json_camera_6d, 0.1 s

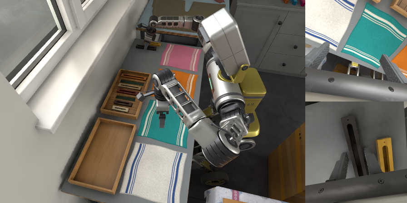R -46 -404 1480, -25 55 80, 22 -77 60, 36. L 38 51 860, 0 62 78, 0 -78 62, 110. Base. Camera 931, 0 -62 -78
{"right": {"position": [-0.046, -0.404, 1.480], "rotation": [-0.943, -0.326, -0.072, 0.219, -0.768, 0.602], "gripper": 0.036}, "left": {"position": [0.038, 0.051, 0.860], "rotation": [-1.000, -0.003, 0.003, 0.004, -0.784, 0.620], "gripper": 0.110}, "base": [0.000, 0.000, 0.000]}

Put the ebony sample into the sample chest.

{"right": {"position": [-0.046, -0.404, 1.480], "rotation": [-0.943, -0.326, -0.072, 0.219, -0.768, 0.602], "gripper": 0.000}, "left": {"position": [0.038, 0.051, 0.860], "rotation": [-1.000, -0.003, 0.003, 0.004, -0.784, 0.620], "gripper": 0.110}, "base": [0.000, 0.000, 0.000]}
